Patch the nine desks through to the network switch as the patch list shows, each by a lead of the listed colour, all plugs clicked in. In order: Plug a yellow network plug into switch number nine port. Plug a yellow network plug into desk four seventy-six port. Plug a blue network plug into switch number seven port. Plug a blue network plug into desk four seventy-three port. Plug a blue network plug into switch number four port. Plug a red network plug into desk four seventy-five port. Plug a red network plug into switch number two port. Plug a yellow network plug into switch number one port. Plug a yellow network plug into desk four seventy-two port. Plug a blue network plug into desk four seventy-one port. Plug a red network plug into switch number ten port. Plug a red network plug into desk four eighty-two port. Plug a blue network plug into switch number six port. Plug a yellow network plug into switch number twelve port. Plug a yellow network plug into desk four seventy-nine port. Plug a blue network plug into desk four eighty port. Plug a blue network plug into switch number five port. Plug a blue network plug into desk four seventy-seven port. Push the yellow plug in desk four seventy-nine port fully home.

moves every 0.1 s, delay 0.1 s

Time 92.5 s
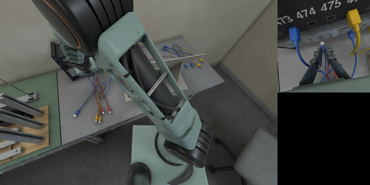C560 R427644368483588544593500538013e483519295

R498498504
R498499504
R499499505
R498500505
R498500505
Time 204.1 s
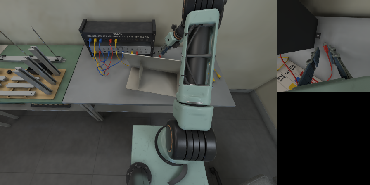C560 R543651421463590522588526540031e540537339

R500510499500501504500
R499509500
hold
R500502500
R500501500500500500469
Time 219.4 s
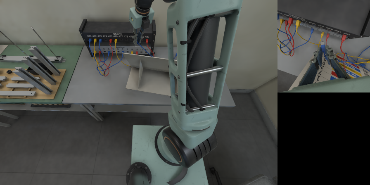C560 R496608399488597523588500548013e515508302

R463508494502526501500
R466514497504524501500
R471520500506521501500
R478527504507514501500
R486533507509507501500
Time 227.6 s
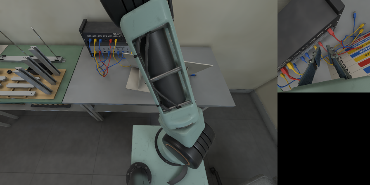C560 R501615407513596525589500454023e496517307

R549488498494509503500
R552490497495508503500
R553492495495507503500
R553494494495506503500
R552495495496505503500
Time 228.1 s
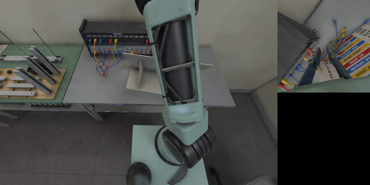C560 R529609405510599513580500440023e508516312

R546495496496505503500
R537496496497504502500
R526498497498503501500
R515498498499502501500
R506499500499501500500
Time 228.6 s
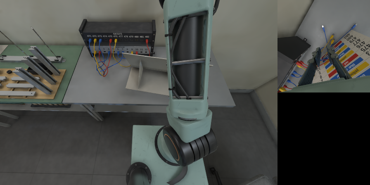C560 R549607403506600507575500434023e518516317

R501500500
hold
hold
R502506499501504499500
R504514498502509498500
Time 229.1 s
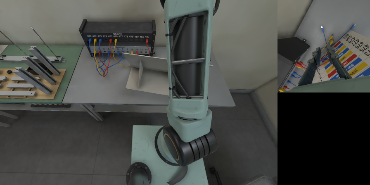C560 R550607403506600506575500433023e519516317

R505522496504514497500e486503499
R507527495505517495500e482505500
R508531495504520494500
R509532495504521494500
R508533495503520493500
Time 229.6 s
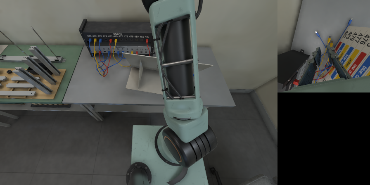C560 R553621401517598509551500414023e512519318

R507533495503520493500
R508533495503521493500
R509531495502520493500
R507528496501518493500
R505523498501515494500
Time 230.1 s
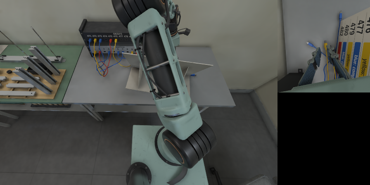C560 R558639398532595504514500401023e500530325

R504516498500510496500
R503509498500505498500
R501504499
R500501500500501500500
hold
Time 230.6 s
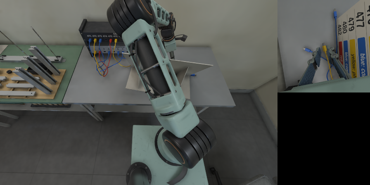C560 R559645397537593500501500400023e495539329

hold
R500501499496499500508
R500502499491498501500
R501504498488498501500
R502504498486498500500
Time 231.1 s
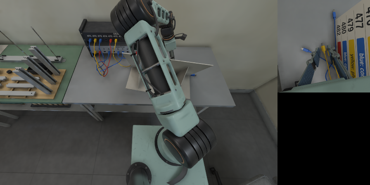C560 R560646397537593492502491400031e496541331

R502505498485498500500
R502506499487498500500
R501509500491499500500
R500512501
R500513503499500500500
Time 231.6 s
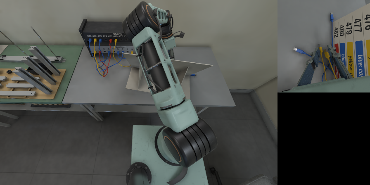C560 R560649396538589473505469405031e502552340

R499513503
R499512503
R500510502
hold
hold
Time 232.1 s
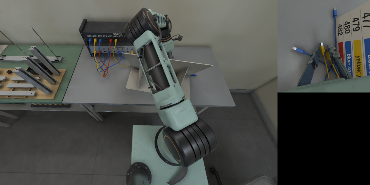C560 R560655398538589473505469405031e503557343

R500502500500500501469
hold
R500502500500500500500
hold
hold
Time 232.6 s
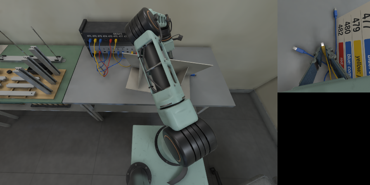C560 R560655398537589473505469405011e503557343

hold
hold
hold
R505497501502499500500
R511492502504498501500
R518487504507498501500
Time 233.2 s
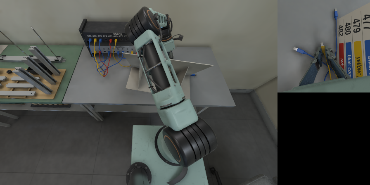C560 R562654398538589475506470405011e503556342

R522487505508498500500
R527491505509497500500e505484495
R530496504510497501500e508484495
R532498504511498501500
R532499504512498501500
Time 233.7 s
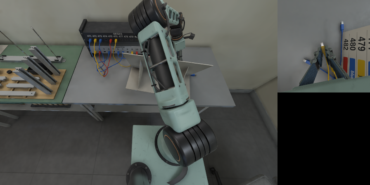C560 R575650401536593491511487401011e507547340

R533499504512497501500
R533499503511498501500
R533500503510498501500
R533501504510498501500
R534502504510498501500
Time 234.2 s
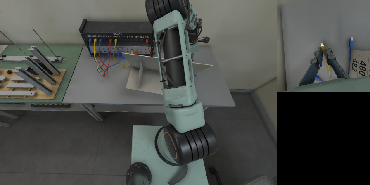C560 R594650403534593512515507401011e518539338

R534503503510498502500
R535503504510498502500
R535503503509499502500
R529504503507499501500
R522506502506499501500
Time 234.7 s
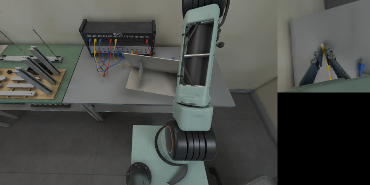C560 R612651405531591529517525405011e539534336

R514508501
R507508500
R502506500
hold
hold
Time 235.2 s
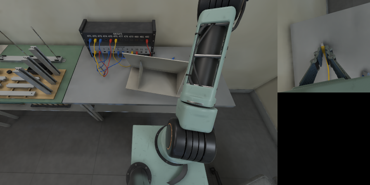C560 R618655405530590533518529406011e549535335

hold
R499500500500500500515
hold
hold
hold
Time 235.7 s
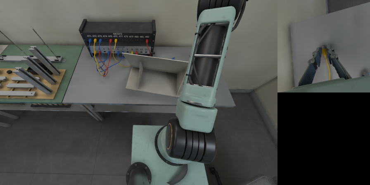C560 R617655405530590533518529406026e549535335

R500495500
R500485500
R497477500497499501500
R493473501493499502500
R489472502490499503500
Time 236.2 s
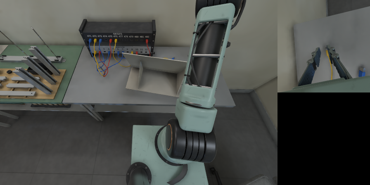C560 R616648405529591530518526405026e547532334

R486473501487499504500
R486476500486499504500
R487480500486499504500
R489483500489500503500
R493489500492500502500
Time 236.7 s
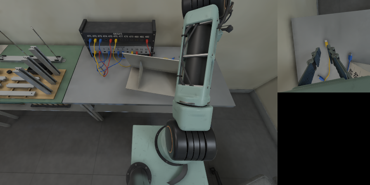C560 R609634405522597509519505402026e540534337

R496494500496500501500
hold
hold
hold
hold
R494498501499497505497
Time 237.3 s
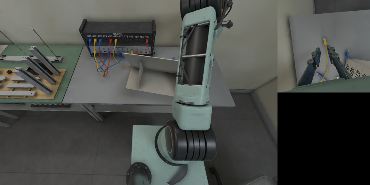C560 R608632405521598504518500402026e540536338

R488496501498493509500
R483494502496490514500
R477492503495487517500
R477492503494487517500
R479493502494489515500
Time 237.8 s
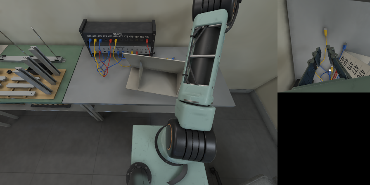C560 R599629406499600499535499406023e548538338

R485496502496492511500
R491498501497495507500
hold
R498500501500499502500
hold
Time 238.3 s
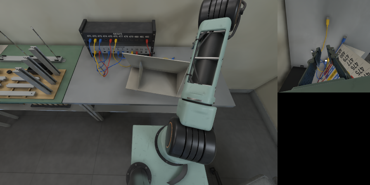C560 R593627407485599492545499411023e556545340

R500500500500500500500
R501501500
R504504500501502497500
R508508499503504494500
R512512498505507490500
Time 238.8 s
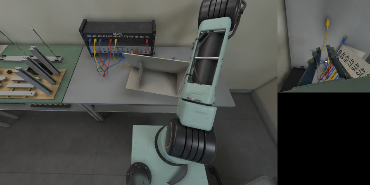C560 R595628407487599493543500410023e556544340

R516515497506509486500e474484496
R519517497506510484500
R519518497505510483500
R519519497505510483500
R518519498504510483500
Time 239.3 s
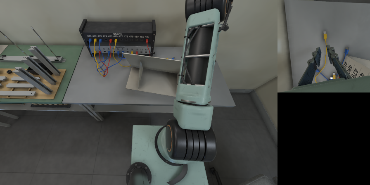C560 R604637405513599503527500404023e544538339

R516516498503509485500
R513514499502507487500
R509509499502504491500
R505505500501503495500
R503501500
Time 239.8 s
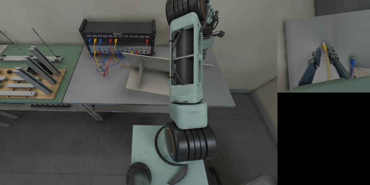C560 R611645404535593505514500401023e533542342

R500501500500500499500
hold
hold
R500510500
R499521499500499500500
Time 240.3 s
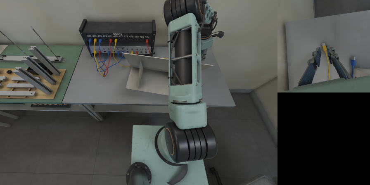C560 R611645405537593505514500401023e531543342

R499524499
R500518500
R499514500500499500500
R499511500
R500506500
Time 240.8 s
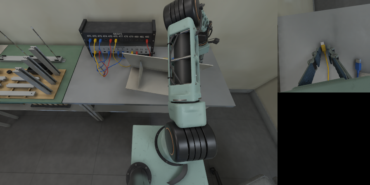C560 R611656404537593505515500401023e532547345

hold
R500500500
R500500500500500500477
hold
hold
hold
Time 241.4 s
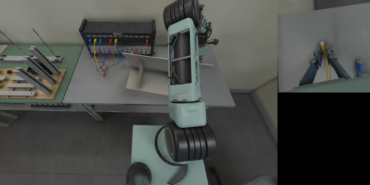C560 R611657404537593505515500401014e532548345

hold
hold
R499490500
R498480502500498500500
R494477508500492501500
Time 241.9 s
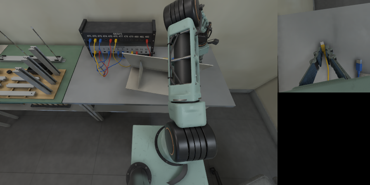C560 R611655404537593505515500401013e532547344

R490481514499486501500
R487488519499482502500
R484493521499478503500
R483495521499477502500
R480495520499477502500
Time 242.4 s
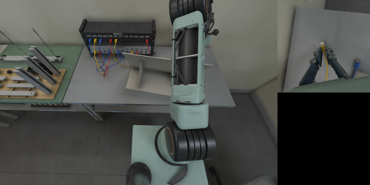C560 R605646412531594513542499409013e535540341

R477495517499476502500
R475495514499477502500
R473495510499477502500
R471495508499477502500
R471495505499478501500
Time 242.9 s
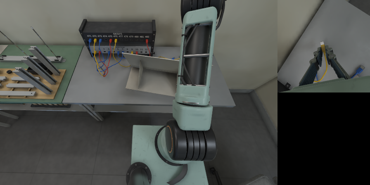C560 R592644421520595523577499436013e539536337

R469496503499479501500
R469496502499479501500e500491493
R469496501499479501500
R466495500499480501500
R466494497499481501500
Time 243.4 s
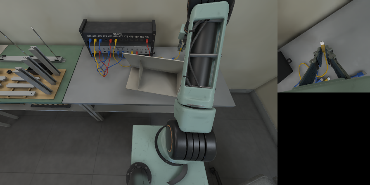C560 R575641423508596527596499473013e540530333

R464493493499483500500
R464493490499486500500
R462491485499490501500
R464490481499494501500
R465490477
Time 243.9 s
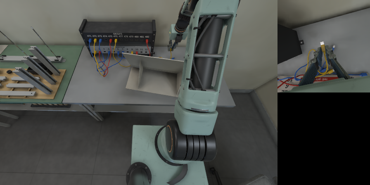C560 R556638418500596527600500501013e537523327

R466490475498500500500
R466492476498502500500
R465496479499503500500
R465504486501503500500
R467511493
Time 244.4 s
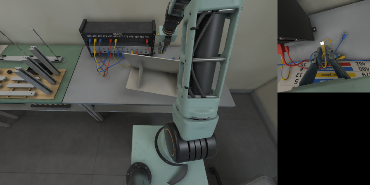C560 R537633406500596526600500501013e528514316

R471515499502502500500
R474514503503502500500
R478511505503501500500
R483509506503500500500
R485508507504500500500
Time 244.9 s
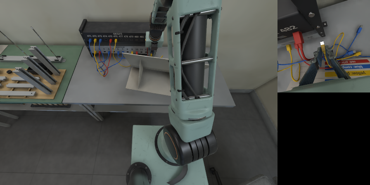C560 R521640405501595530600499498013e519516317

R486507506504500500500
R487506505504500500500
R490504505503500500500
R494502503
R498501501
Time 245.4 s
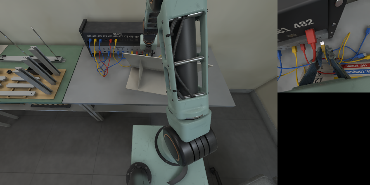C560 R514643408501593537600499497013e514518318

hold
hold
hold
hold
R499500501
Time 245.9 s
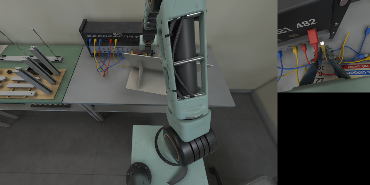C560 R514643409501593537600500498013e514518318

R499499501501500500500
R499499502
R499499504
R500500506
R500500506
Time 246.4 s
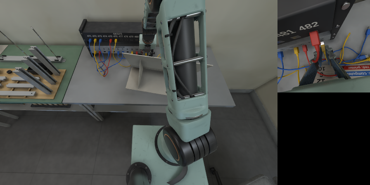C560 R513643410501593538600500498013e514518318

R500499506501500500500
R500499506
R500500508
R500499509501500501500
R500499509502500501500
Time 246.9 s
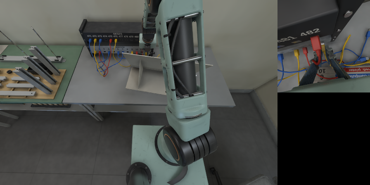C560 R514643412501592538600500498013e514520320

R500499510502500500500
R500499512503500500500
R500498514
R500498513503500500500
R500498513
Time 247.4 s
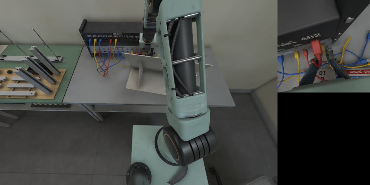C560 R514643414501592539600500498013e514520321

R500498515504500500500
R500498517
R500502501500500500500
hold
hold
